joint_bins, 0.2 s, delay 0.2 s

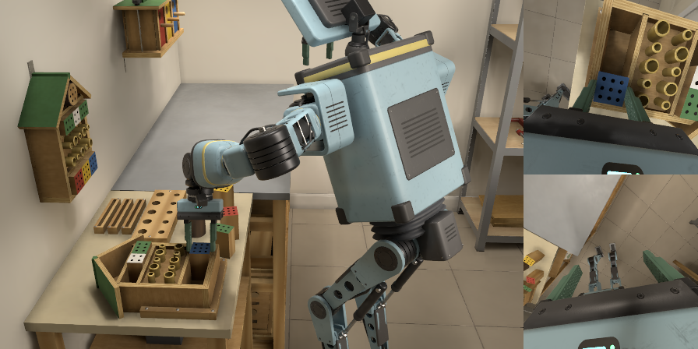R joints 129 37 -65 110 -66 116 -99, 399 -166 1174, 0 0 -100, 0 -100 0, 110. L joints 97 125 -99 133 -111 83 -34, 125 576 876, -25 25 -94, 73 68 -2, 50. Torso joints 421. Base. Camera -837 1251 1665, 66 -61 -45, -68 -73 -1

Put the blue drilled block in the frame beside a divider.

128 128 128 128 128 128 128 255 128 128 128 128 128 128 128 151 128 128 128 128
